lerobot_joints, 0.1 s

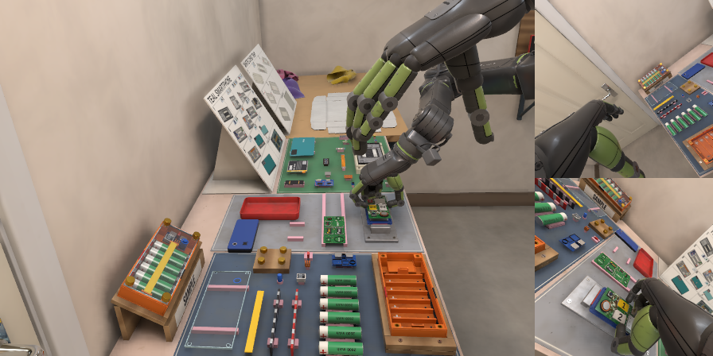R joints 67 58 -86 134 -146 82 -102, 404 -195 869, 0 -6 -100, 100 0 0, 25, tips 16 20 106, 16 75 108, 6 44 66, -10 41 59, -21 40 54. L joints 126 63 -82 111 92 -97 48, 419 274 1214, 0 0 -100, -100 0 0, 96, tips 15 12 123, 21 -106 124, 4 -106 125, -13 -107 122, -28 -104 102. Torso joints 398. Base. Camera 507 700 1368, 14 -90 -42, -99 -12 -7
{"right_j1.pos": 67.0, "right_j2.pos": 58.2, "right_j3.pos": -85.8, "right_j4.pos": 134.3, "right_j5.pos": -146.4, "right_j6.pos": 82.2, "right_j7.pos": -101.8, "right_grip.pos": 26, "right_thumb_x.pos": 16.0, "right_thumb_y.pos": 19.7, "right_thumb_z.pos": 106.3, "right_index_x.pos": 16.3, "right_index_y.pos": 74.7, "right_index_z.pos": 107.5, "right_middle_x.pos": 6.0, "right_middle_y.pos": 44.5, "right_middle_z.pos": 66.4, "right_ring_x.pos": -10.2, "right_ring_y.pos": 41.1, "right_ring_z.pos": 59.5, "right_little_x.pos": -21.2, "right_little_y.pos": 40.1, "right_little_z.pos": 54.1, "left_j1.pos": 126.3, "left_j2.pos": 62.8, "left_j3.pos": -81.7, "left_j4.pos": 110.8, "left_j5.pos": 92.5, "left_j6.pos": -97.3, "left_j7.pos": 48.2, "left_grip.pos": 100, "left_thumb_x.pos": 15.1, "left_thumb_y.pos": 12.0, "left_thumb_z.pos": 123.1, "left_index_x.pos": 21.1, "left_index_y.pos": -105.7, "left_index_z.pos": 124.2, "left_middle_x.pos": 4.0, "left_middle_y.pos": -106.2, "left_middle_z.pos": 125.3, "left_ring_x.pos": -12.5, "left_ring_y.pos": -106.9, "left_ring_z.pos": 121.5, "left_little_x.pos": -28.1, "left_little_y.pos": -104.4, "left_little_z.pos": 102.2, "t1.pos": 397.6, "forward.pos": 0.0, "left.pos": 0.0, "turn_left.pos": 0.0}

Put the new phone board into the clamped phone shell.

{"right_j1.pos": 67.4, "right_j2.pos": 58.7, "right_j3.pos": -85.4, "right_j4.pos": 132.2, "right_j5.pos": -145.5, "right_j6.pos": 80.2, "right_j7.pos": -103.5, "right_grip.pos": 10, "right_thumb_x.pos": 16.1, "right_thumb_y.pos": 22.5, "right_thumb_z.pos": 105.5, "right_index_x.pos": 16.2, "right_index_y.pos": 72.2, "right_index_z.pos": 107.3, "right_middle_x.pos": 6.0, "right_middle_y.pos": 44.5, "right_middle_z.pos": 66.4, "right_ring_x.pos": -10.5, "right_ring_y.pos": 41.4, "right_ring_z.pos": 59.3, "right_little_x.pos": -20.5, "right_little_y.pos": 39.9, "right_little_z.pos": 54.7, "left_j1.pos": 126.3, "left_j2.pos": 62.7, "left_j3.pos": -81.7, "left_j4.pos": 110.8, "left_j5.pos": 92.5, "left_j6.pos": -97.3, "left_j7.pos": 48.3, "left_grip.pos": 100, "left_thumb_x.pos": 15.1, "left_thumb_y.pos": 12.0, "left_thumb_z.pos": 123.1, "left_index_x.pos": 21.1, "left_index_y.pos": -105.7, "left_index_z.pos": 124.2, "left_middle_x.pos": 4.0, "left_middle_y.pos": -106.2, "left_middle_z.pos": 125.3, "left_ring_x.pos": -12.5, "left_ring_y.pos": -106.9, "left_ring_z.pos": 121.5, "left_little_x.pos": -28.1, "left_little_y.pos": -104.4, "left_little_z.pos": 102.2, "t1.pos": 397.6, "forward.pos": 0.0, "left.pos": 0.0, "turn_left.pos": 0.0}
